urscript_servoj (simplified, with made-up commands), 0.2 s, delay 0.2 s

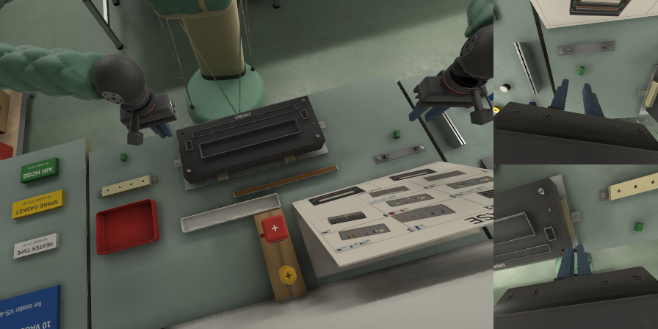R joints 93 33 -93 114 -89 87 -113, 672 -19 111, 0 0 -100, 23 -97 0, 8. L joints 118 82 -121 104 93 -86 16, 660 637 103, 0 0 -100, -8 -100 0, 28. Torso joints 568. Camera 975 241 665, -34 -7 -94, 1 100 -8
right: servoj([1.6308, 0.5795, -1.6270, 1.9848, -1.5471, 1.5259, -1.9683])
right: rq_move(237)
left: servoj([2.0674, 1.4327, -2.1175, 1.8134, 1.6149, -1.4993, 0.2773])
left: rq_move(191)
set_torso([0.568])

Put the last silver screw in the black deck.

right: servoj([1.6120, 0.5338, -1.6302, 2.0018, -1.5637, 1.5144, -1.9065])
right: rq_move(255)
left: servoj([2.0682, 1.4322, -2.1175, 1.8154, 1.6143, -1.4996, 0.2799])
